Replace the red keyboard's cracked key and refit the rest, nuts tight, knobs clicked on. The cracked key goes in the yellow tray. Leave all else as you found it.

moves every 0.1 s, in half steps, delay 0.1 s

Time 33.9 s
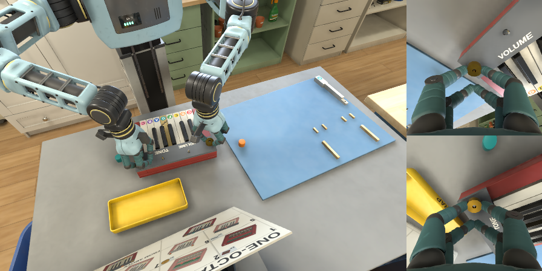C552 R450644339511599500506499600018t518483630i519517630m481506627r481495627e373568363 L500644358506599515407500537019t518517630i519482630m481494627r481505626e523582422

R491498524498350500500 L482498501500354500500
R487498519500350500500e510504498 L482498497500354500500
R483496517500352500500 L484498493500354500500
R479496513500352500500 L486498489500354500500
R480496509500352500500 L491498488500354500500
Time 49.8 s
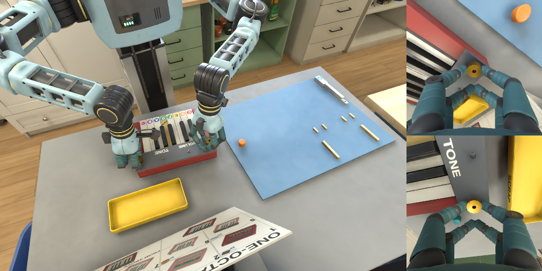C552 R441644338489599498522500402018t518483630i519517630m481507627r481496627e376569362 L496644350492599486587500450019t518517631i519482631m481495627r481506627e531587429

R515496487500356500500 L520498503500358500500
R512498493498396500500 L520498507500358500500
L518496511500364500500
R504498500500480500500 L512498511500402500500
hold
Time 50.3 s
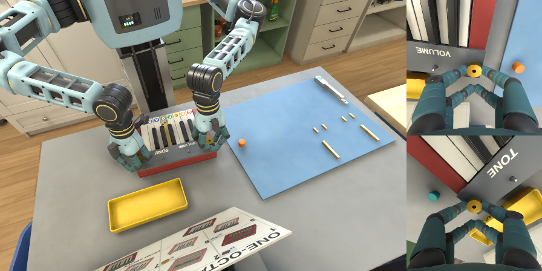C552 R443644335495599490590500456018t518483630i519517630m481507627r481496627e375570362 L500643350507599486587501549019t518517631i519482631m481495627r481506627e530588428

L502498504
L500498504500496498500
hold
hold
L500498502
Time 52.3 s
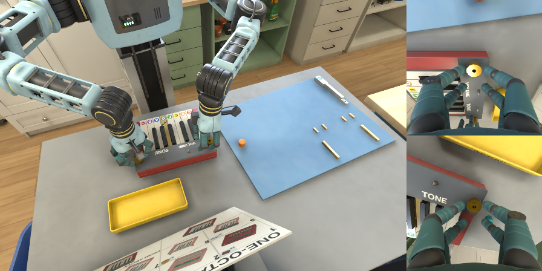C552 R443643343494599510414500448029t518477631i519522631m481521631r481479630e376570362 L494643354484599498516501401030t518523631i519477631m481478631r481522631e529586427

R522500503500654500500 L507498522500654500500
R522498499500654500500 L513498521500654500500
R520498495500654500500e494492502 L515500517500654500500
R517498489500654500500e500490500 L519500513500654500500
R513498485500654500500e496486502 L520498509500654500500
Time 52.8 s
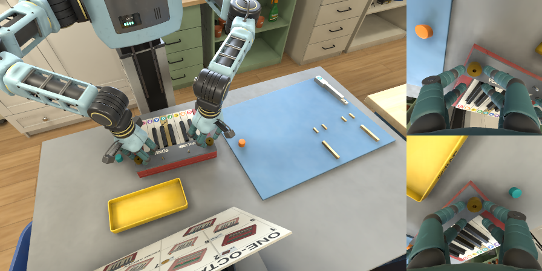C552 R448643343506599510416500554029t518477631i519522631m481522631r481478631e374570362 L496643358491599514418501442030t518523631i519477631m481478631r481522631e525584424

R509498482500652500500 L522498505500654500500
R505498482500654500500 L520498501500654500500
R501500482500654500500 L520498495500654500500
R497500482500654500500 L518500491500654500500
R493500484500654500500 L515502487500654500500
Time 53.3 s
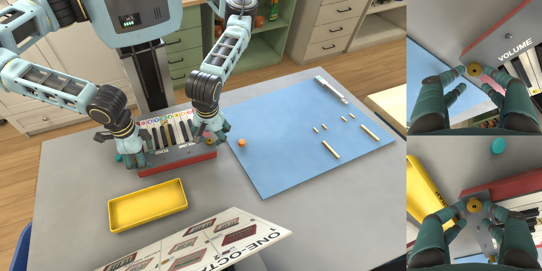C552 R450643338511599499511500599029t518477631i519522631m481522631r481478631e374567363 L500643358508599514412500548030t518523631i519477631m481478631r481522631e523581422

R487502485500654500500e514488499 L511502486500654500500
R486500489500628500500 L507500486500628498500
R492500496498580500500 L504500494500580498500
R496498500
hold
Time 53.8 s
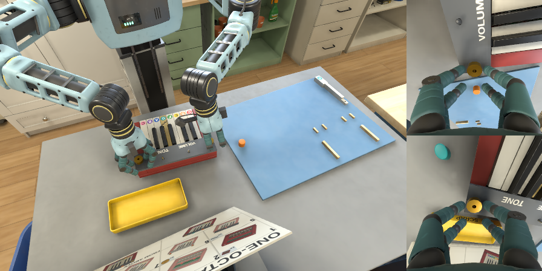C552 R448643335506599490589500546029t518477631i519522631m481522631r481478631e375565363 L503643355517599501491500600030t518523631i519477631m481478631r481522631e526579423

L500498502
hold
Rt500504500i500495500m500495500r500505500 Lt500495500i500505500m500504500r500496500
hold
R502500502500498500500t500504500i500495500m500495500r500505500 L500498502500498502500t500495500i500505500m500504500
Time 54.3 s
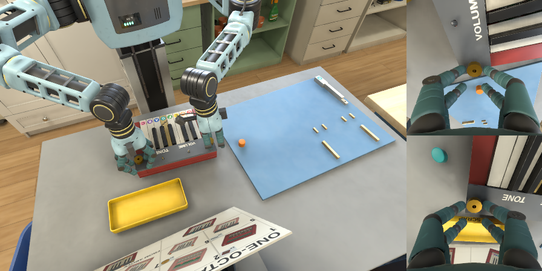C552 R447643335505599489591500543026t518479631i519521631m481521631r481479631e375565363 L503643355517599501495500600026t518521631i519479631m481479631r481521631e526579423

Rt500504500i500499500m500495500r500505500 L500500502500496502500t501500500m500504500r500496500
R502500502502496500500t500502500i500495499m500496499r500504499 L498500504500494502500i500501500m500504501r500496501
R502500502502494500500t500509497i500485495m500487495r500513495 L498500504500494500500m500504500
R502500504500484500500t500515494i500476489m500479490r500520490 L498500506500484500500t500496499i500506498m500503499r500497499
R506498508500444500500t500517492i500474487m500479489r500521489 L498500510500444500500t499489496i500516494m500512494r500488494
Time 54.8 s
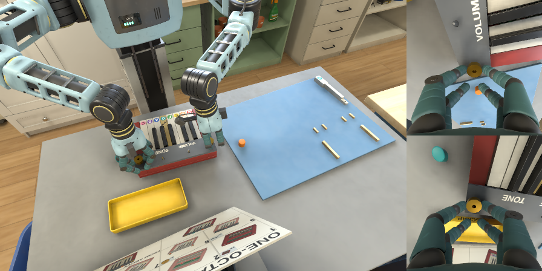C552 R448644335505599490589500545020t518481631i519518631m481511629r481489629e375565363 L502643355516599501492500600024t519520631i519480632m481484631r481515631e526579423

R511498513500398500500t500518493i500473487m500484492r500516492 L495498516500400500500t499486495i500521491m500516492r500484492
R513498519500364500500m500486493r500514493 L491498520500366500500t500489496i500517493m500511495r500489495
R511498522500350500500 L489498520500352500500t500488496i500519493m500507497r500493497
R507496524498346500500e498508500 L485496517500346500500t500486495i500521491m500508496r500492496
R501498524500346500500e500508500 L481498513500346500500t500485494i500524489m500511495r500490495
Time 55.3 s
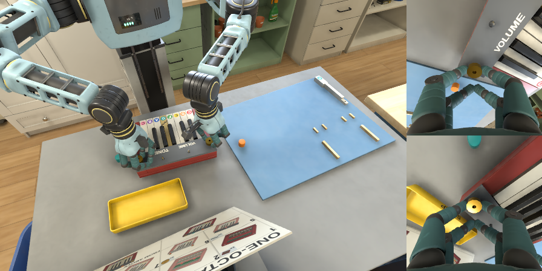C552 R450644338510599497531500595019t518482630i519517631m481505627r481494627e374567363 L501643357510599512424500565020t518518631i519482631m481494627r481506627e523581422

R497496524500346498500e506506498 L480498509500346500500t500483494i500526488m500513494r500488494
R491498522500346500500 L480498505500346500500
R487498519500346500500 L480496499500346500500
R483498517500346500500 L480498495500346500500
R481498513500346500500 L482498491500346500500
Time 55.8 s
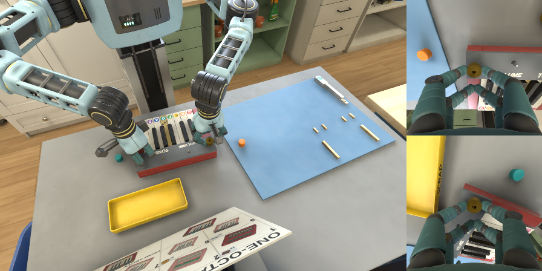C552 R449644342507599508428500570018t518483630i519517631m481505627r481494627e374569363 L496643358494599515408500460019t518517631i519482631m481495627r481506627e524583423

R478498509500346498500 L485498487500346500500
R478498503500346498500e510502498 L489496485500346500500
R478498499500344500500e512498499 L493496484500346500500
R478498493498344500500e512494499 L499496482500346500500
R480498489498344500500 L503498482498346500500
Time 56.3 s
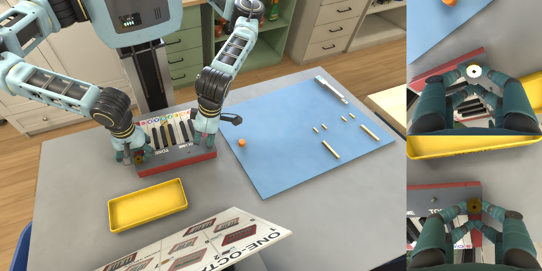C552 R444644343496599511406500466018t518483630i519517631m481505627r481494627e375570362 L494643354485599501495500400019t518517631i519482631m481495627r481506627e528585426

R485498485500346500500 L509498484498346500500
R489498482500346500500 L511496486498346500500
R493498480500346500500 L515496489500346502500
R499498480500346500500 L518496493500346502500e496508498
R503496480498346500500 L520498497500346502500
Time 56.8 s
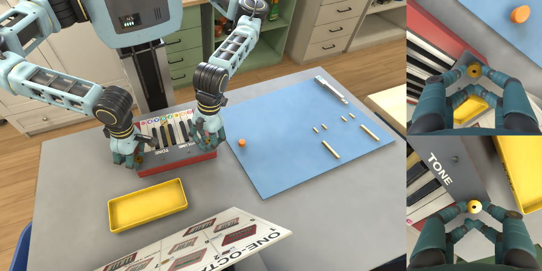C552 R441644339489599502489501401019t518483630i519517631m481505627r481494627e376570362 L496643351493599486587500452019t518517631i519483631m481495627r481506627e531586428

R509498480498346500500 L520498501500346500500
R513498483498346500500e500496500 L520498505500346500500
R517498487500354500500e502492500 L518496509500352500500
R512496493500394500500e500496500 L512496509500394500500
L506498506500442500500
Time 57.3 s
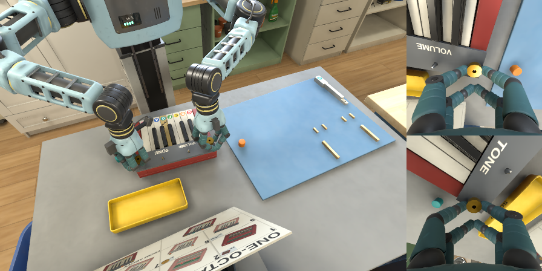C552 R443644335494599491583500444018t518483630i519517631m481505627r481494627e375569362 L501643351508599487583500555019t518518631i519483631m481495627r481506627e530587427

hold
R502498502
hold
R502498502500500500500
Lt501484493i499525488
R500498504500502500500t500509497i500486495m500493497r500507497 L500498502500504500500t500492497i499513495m500506497r500494497
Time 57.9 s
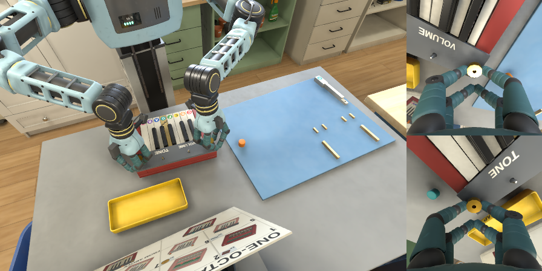C552 R443643335495599490591500458018t518482631i519517631m481505627r481494627e375569362 L501643351511599489574500568019t518518631i519483631m481495627r481506627e528588427

R500498504500508500500t500501500i500501500m500499500r500499500 L500498502500510500500t499500500i500499500m500499500r500499500
R496496506500538500500t500498500i500502500m500502500r500498500 L496496500500538500500t500502500i500498500m500498500r500502500
R492496510500582500500t500496500i500504500m500504500r500496500 L490496498500582500500t500504500i500496500m500496500r500504500
R487496515500622500500t500496500i500504500m500504500r500496500 L484496495500622500500t500504500i500496500m500496500r500505500
R489496520500644500500r500497500 L480496497500644500500
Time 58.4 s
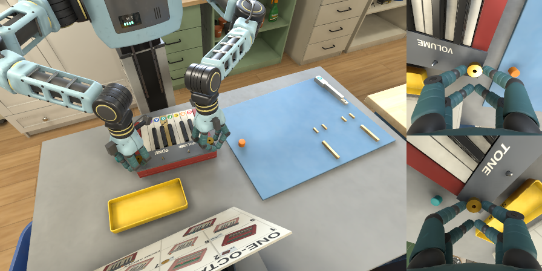C552 R443643336493599492576500434025t518479631i519520631m481508628r481491627e375569362 L500643350507599486590500544026t518522631i519480631m481492627r481509627e529587427

R491496524500652500500t500499500m500509502r500492502e510498498 L480496501498652500500t500501500i500499500m500493502r500507502
R495498524500654500500m500510503r500491503 L480496507498654500500t500499500m500491503r500508503
R499498524500654500500m500510503r500491503 L482498511500654500500t501499500m500491503r500509503
R505498524500654500500m500507502r500493502 L483498515500654500500m500492502r500507502
R509498520500654500500m500505501 L487498517500654500500r500505501
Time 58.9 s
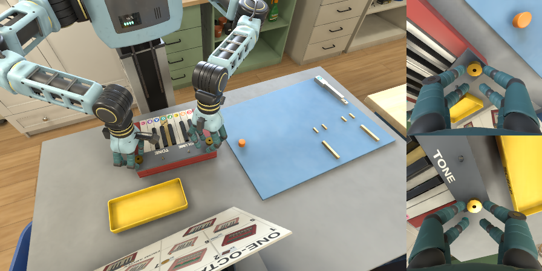C552 R441643340490599503476500403029t518477631i519523631m481519630r481481630e376569362 L495643351491599487581500441029t518522631i519478631m481482630r481518630e531586428

R513498519500654500500e500500500 L489498522500654502500r500503501
R517498517500654500500r500498500e500500500 L495500524500654502500
R519498513500654500500e500496500 L499500524500654500500
R522498507500654500500 L503500524500654500500
R522498503502654500500 L507498522500654500500
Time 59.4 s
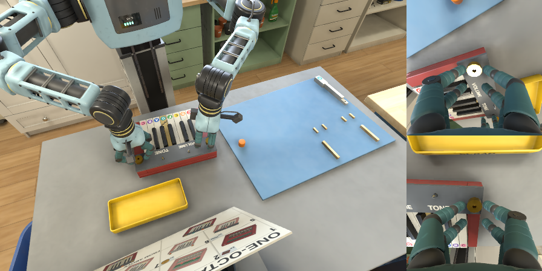C552 R445643343498599510402500478029t518477631i519523631m481522631r481478631e375570362 L494643355485599503482500402029t519522631i519478631m481478631r481522631e529586426

R520500497500654500500 L513498519500654500500
R518500493500654500500 L515498517500654500500
R517498489500654500500e500494500 L519498513500654500500
R515498487500654500500e502490500 L520498509500654500500
R511498484500654500500e504486500 L522498505500654500500
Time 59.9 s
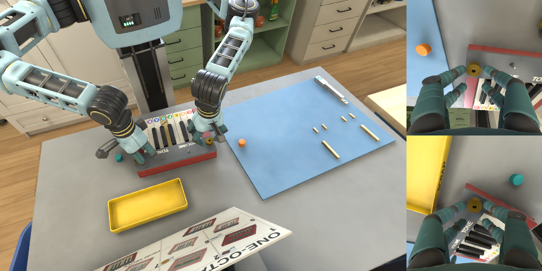C552 R449643342509599507438500578029t518477631i519523631m481522631r481477631e374569363 L497643358496599515404500472029t519522631i519478631m481478631r481522631e524583423

R507498482500654500500 L520498499500654500500
R499500480500654500500 L520498495500654500500
R495498480500654500500 L518500491500654500500
R491500482500654500500 L515502489500654500500
R489502485498654500500 L511502484500654500500
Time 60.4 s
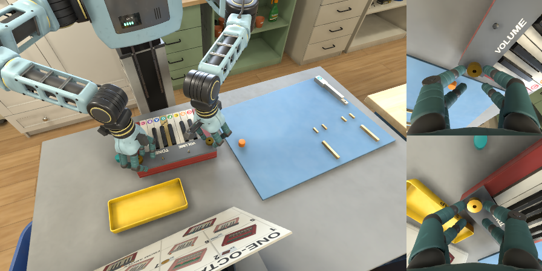C552 R449643337510599496543500590029t518477631i519523631m481522631r481477631e374567363 L501643357512599511433500574029t519522631i519478631m481478631r481522631e523581422

R488500491498626500500e512492499 L507500486500626500500
R492500496498580500500e512492499 L504500492500578500500
L502498500500536500500
L500498502
L500498502500502500500
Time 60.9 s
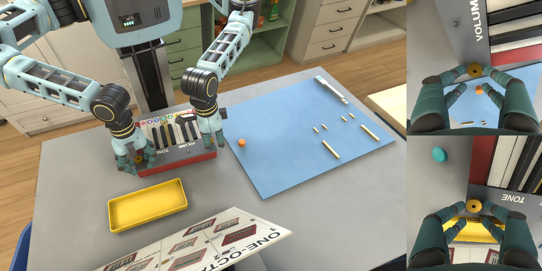C552 R447643335505599490590500543029t518477631i519523631m481522631r481477631e375565363 L503643354516599501495500600029t519522631i519478631m481478631r481522631e526579423

hold
hold
R500498504t500505500i500494499m500495500r500504500 L500500504t500495500i500505500m500504500r500495500
R500498504500498500500 L500500506500498500500
R500498504500496500500i500494500m500495500 L500500506500496500500t500495500i500505500r500495500
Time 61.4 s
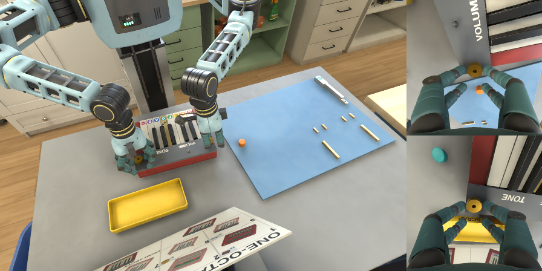C552 R447643335505599490590500543025t518479631i519521631m481521631r481479631e375565363 L502643354516599501495500600025t519520631i519480631m481480631r481520631e525579423

R500498504500494500500t500499500i500500501m500495500r500504500 Lt499500500i500505500m500504501r500495500
R500498504500494500500i500501500m500495500r500504500 L502500504498494500500t500501500i500500499m500504501r500496500
R502498504500484500500r500504500 L502500506498484500500
R506498508500448500500t500501500i500497499m500499500r500499500 L499500512500444500500t500492498i500510497m500507497r500492497
R511498513500404500500t500508498i500487496m500491496r500508497 L495500516500402500500t500485495i500520493m500516493r500483493
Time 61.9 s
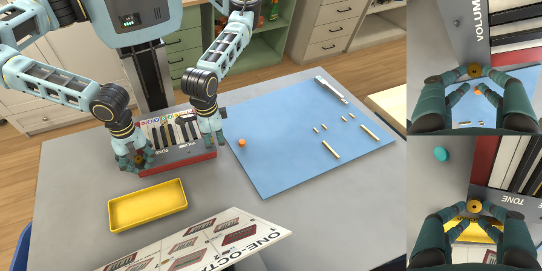C552 R447643335505599490587500549025t518479631i519521631m481514631r481484631e375565363 L503643355516599502488500599023t519520631i519481631m481485631r481514631e526579424

R513498517500372500500t500514495i500477491m500482491r500517492 L491498518500370500500t500481492i500528488m500522488r500477488
R511498518500358498500t500518493i500473488m500477488r500523489 L489498520500356500500r500482490
R507498520500354498500t500516493m500483491e498508500 L485498517500352500500t500482492i500527487
R503498522500354498500t500517494i500474488 L483498513500350500500r500486492
R499498522500354500500 L482498509500350500500
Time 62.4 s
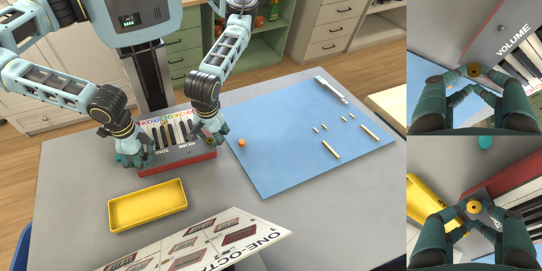C552 R450643338511599499514499599018t518483630i519517631m481504627r481493627e374568363 L500643358508599514413500549018t518517631i519483631m481494627r481505627e523581422

R495498522498354500500t500516494 L480498505500350500500
R491498522498354500500r500514493 L480498501500350500500
R487498519500354500500 L482498497500350500500
R483498515500354500500e510502498 L484498493500350500500
R481498513500354500500 L486498489500350502500
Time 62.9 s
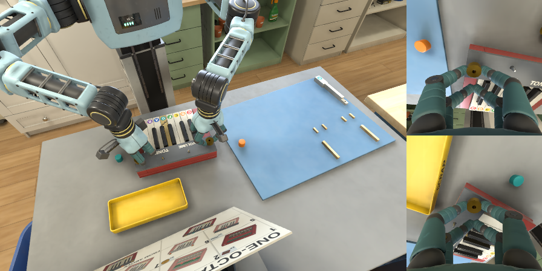C552 R448643342507599509421500561018t519483630i519517631m481504627r481493627e374570363 L496643358492599514416500446018t518517631i519483631m481494627r481505627e524584423

R480498509500354500500 L491498488500350502500
R480498505500354500500 L495498486500350502500
R480498499500354500500 L499498484500350500500
R480498495500354500500 L503498484500350500500
R482498491500352500500e510498498 L507498484500350500500
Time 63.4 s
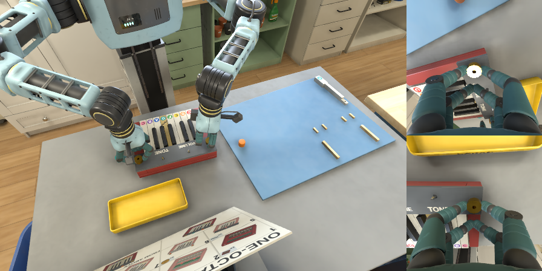C552 R444643343496599510408500461018t519483630i519517631m481504627r481493627e375570362 L494643354484599499509500400018t518517631i519483631m481494627r481505627e529586426

R485498487500354500500e508494498 L511498486500350500500e510510510
R489496485500354500500 L513496489498350500500
R493496484500354500500 L516496493498350500500
R497494482500354500500 L518494497498350500500
R501494482500354500500 L520494499500350500500
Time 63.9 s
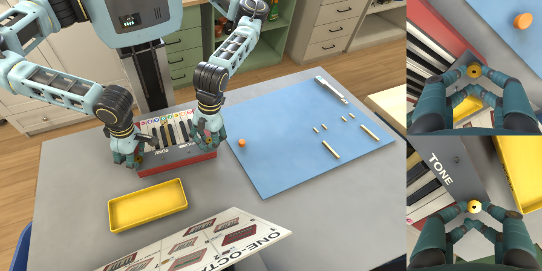C552 R441643339489599501489500401018t519483630i519517631m481504627r481493627e376569362 L497643350494599485592500461018t518517631i519483631m481494627r481505627e532587429

R507494482498354500500 L520494503500350500500
R509494486498362500500e500494500 L518494507500358500500
R508496490500400500500 L514496507498398500500
R504496496500446500500
hold
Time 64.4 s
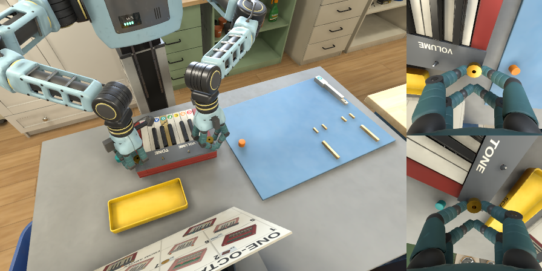C552 R442642336492599492573500432018t519483630i519517631m481504627r481493627e375569362 L500642351508599486585500552018t518517631i519483631m481494627r481505627e530587427

hold
hold
L500498502500500500500
hold
Lt500483493i499528486
R500494502 L500494504
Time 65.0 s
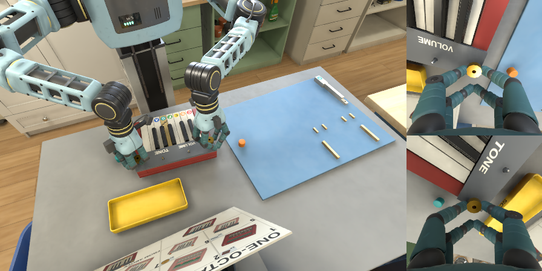C552 R442642336493599491576500435018t519483630i519517631m481504627r481493627e375569362 L501642351509599486583500556018t518517631i519483631m481494627r481505627e530587427

R500488502 L500490504
R500482504500512500500 L500482502500506500500
R498478506500530500500 L498476502500518500500
R501478514500552500500 L504474506500530500500
R509478522500570500500 L515478517500538500500
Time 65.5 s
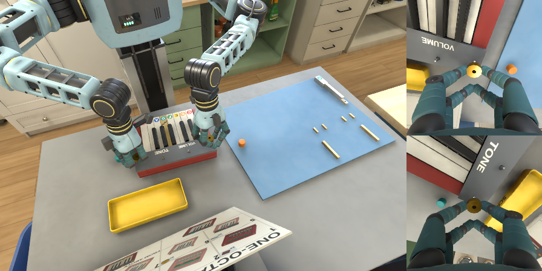C552 R442639336492599492569500428018t519483630i519517631m481504627r481493627e375568362 L500639351508599486586500551018t518517631i519483631m481494627r481505627e530586427

R530484543500588500500 L535486534500548500500
R557490565500608500500 L558494553500556500500
R580498586500624502500e574496495 L577498569500566500500
R596500596500636500500 L591500580500572500500
R606500603500642500500 L596502586502578500500
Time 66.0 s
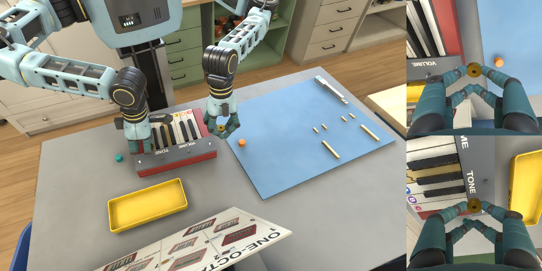C552 R452637347489599499505500400018t519483630i519517631m481504627r481493627e382567362 L510637359503599483599500515018t518517631i519483631m481494627r481505627e540585436

R610500603500646500500 L596502588502580500500
R614502601500648500500i501473487 L596502590502582500500
R616502597500648498500 L596502592502582500500
R620502593500648498500 L598502594502582500500i499528486
R622500591500648498500e595498532 L598502596502580500500i499528486
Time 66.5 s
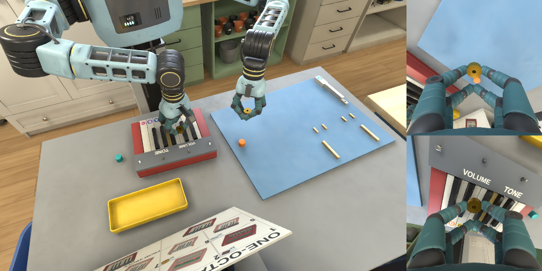C552 R475638368493599509415499447018t519483630i519517631m481504627r481493627e402568363 L530638377493599485591500458018t518517631i519483631m481494627r481505627e554585457

R622502585500648498500 L600504594502580500500i499528486
R623502581500648498500 L598508594502578500500i499528486
R623506575498646498500 L598514590502572500500i499528486
R625514571498642498500 L594522586500566500500i499528486
R619524567498632496500 L585532576500556498500i499528486
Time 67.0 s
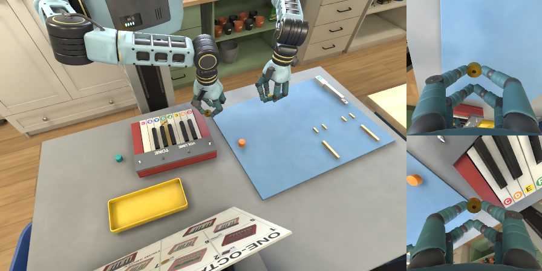C552 R501639385504599510412498548018t519483630i519517631m481504627r481493627e422568372 L551640397486599491555500416018t518517631i519483631m481494627r481505627e560583477

R607534561498616496500 L569538563500544498500i499528486
R584544548498592496500 L548544544502532498500i498528486
R553556528498568496500 L525548525502522498500t501483494i498528486
R525558513498544496500 L508548510500514498500i498528486e498508496
R508552500 L500540502i498528486e498506494
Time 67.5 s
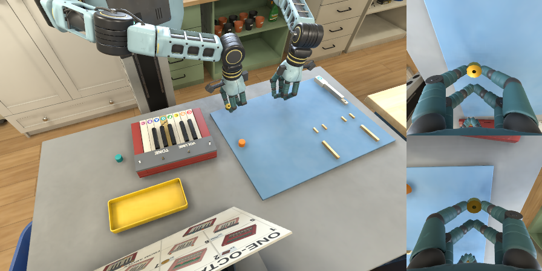C552 R521648396509599505466499594018t519483630i519517631m481504627r481493627e440573388 L563649408484599496530501405018t519517631i519483631m481494627r481505627e560583485

R500536498 L498528502t500483493i498528486e500500494
Li498528486e500502494
L498504502i499528486
Li499528486
Ri501473487 Li499528486
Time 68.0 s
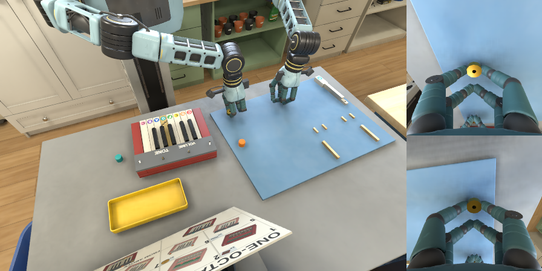C552 R521654396511599503472500596018t519483630i519517631m481504627r481493627e442577390 L563654408484599495528500404018t519517631i519483631m481494627r481505627e560584485

Ri501473487 Li499528486
Ri501473487 Li499528486
Ri501473487
R496500500i501473487
R494500498i501473487
Ri501473487
Ri501473487
Ri501473487
Ri501473487
Ri502473487
Rt500512495i501478490m500489494r500512494 Lt500486495i499523489m500511494r500489494
R496500502500502500500t500505498i501491497m500496498r500504498 Lt500495498i500509497m500504498r500496498
Rt500499500i500501500m500501500r500499500 Lt500501500i500499500m500499500r500501500
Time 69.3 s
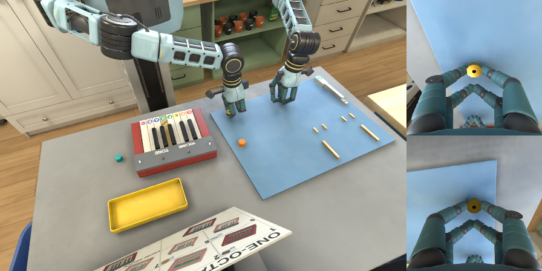C552 R521654395511599503472500596018t519483630i519517631m481504627r481493627e441577389 L563654408484599495528500404018t519517631i519483631m481494627r481505627e560584485

R496500502500502500500t500497500i500503500m500503500r500497500 L498500500500502500500t500503500i500497500m500497500r500503500
R496500502500502500500t500496500i500506500m500505500r500495500 Lt500505500i500495500m500496500r500505500
Rt500495500i500506500m500512502r500490502 Lt500506500i500494500m500490502r500512502
R498496502t500495500i500506500m500513503r500489503 L498498502500502500500t500507500i500493500m500489503r500513503
R496476500t500495501i500506501m500512504r500490503 L496482502t499506500i500493500m500489503r500512503
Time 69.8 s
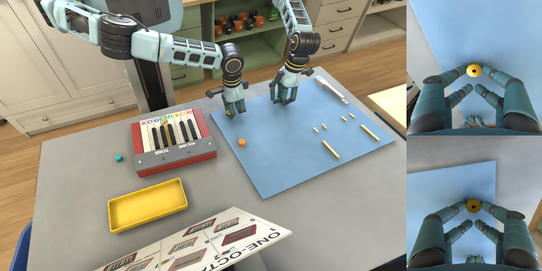C552 R521654395510599503473500596026t519478630i519521631m481510627r481488628e441577389 L563654408484599496527500404026t519521631i519479631m481489628r481510628e560584484

R492454496500498500500t500498500i500502500m500508502 L496464500500498500500
R471442483498498502500t500502500i500499500m500505501r500496501 L488456493t499499500i500501500r500505501
R445444468498498506500t500503500 L481460485t500497500i500504500m500497500
R416450446498498510500 L465472468502498496500m500498500
R393454429497500514500 L450480452502500494500
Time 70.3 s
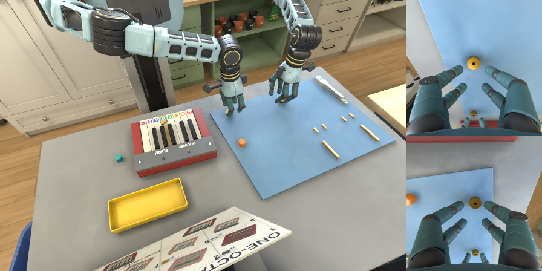C552 R518646393510600502472501596032t519476631i519524631m481522631r481478631e438571385 L562648407484599495528500404035t518525631i519474631m481478631r481522631e560582485

R377464419497500512500 L435486435502500492500t500499500
R370476414 L423488427502500492500
R364488414500500506500 L417486420502500492500
R362496414 L415486418502500492500
R362500412 L413486418500500492500
